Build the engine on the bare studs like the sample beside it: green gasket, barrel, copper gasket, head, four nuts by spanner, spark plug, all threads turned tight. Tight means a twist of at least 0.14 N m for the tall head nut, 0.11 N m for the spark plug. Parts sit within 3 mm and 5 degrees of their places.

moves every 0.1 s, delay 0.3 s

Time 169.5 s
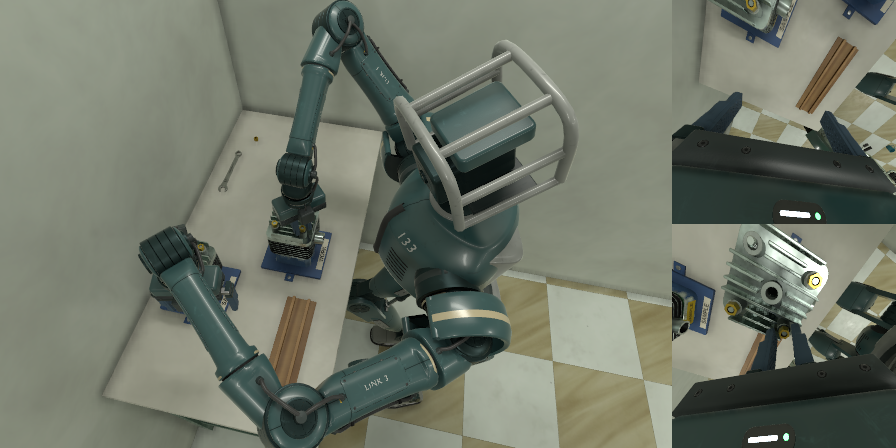C557 R483705380500600500587500549021e502614443 L439685324500600500600500502110e488649269

R500500499499460500500
R500500500500450500500
R500500500500449500500
R500500499499449500500
R500500500499449500500e493513507
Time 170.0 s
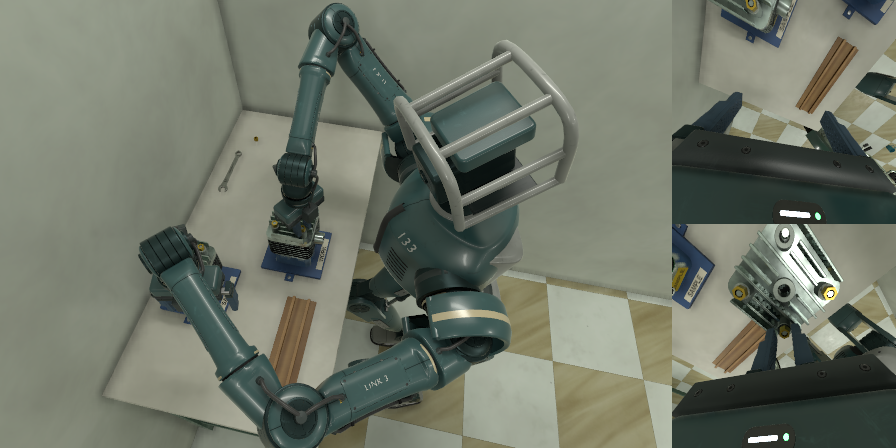C557 R483705380501600499560500580021e500617446 L439685324500600500600500502110e488649269

R500500501500449500500
R500500500500449501500
R500501500500450500500
R500501500500449500500e494512504
R500500500500449500500
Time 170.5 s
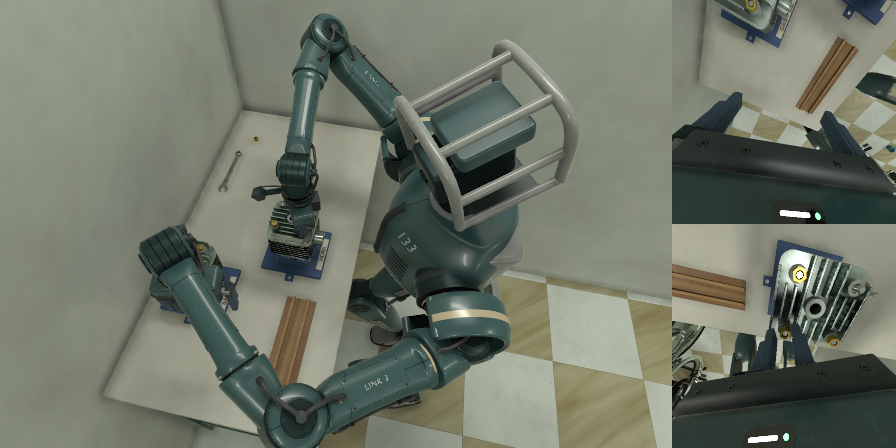C557 R483705380501600499467501594021e495626451 L439685324500600500600500502110e488649269

R500500500500449500500
R500500500500449500500
R500500500500448500500e496510503
R500500500500449499500
R500500500500452499488
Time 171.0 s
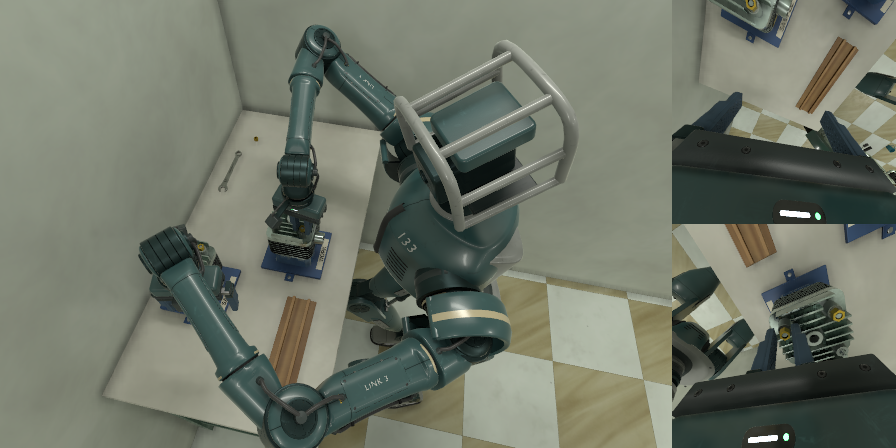C557 R483705380500600500403500526021e491633453 L439685324500600500600500502110e488649269

R500500500500468500500
R500500500
hold
R500500500500502500500
R500500500500520500496e503493499
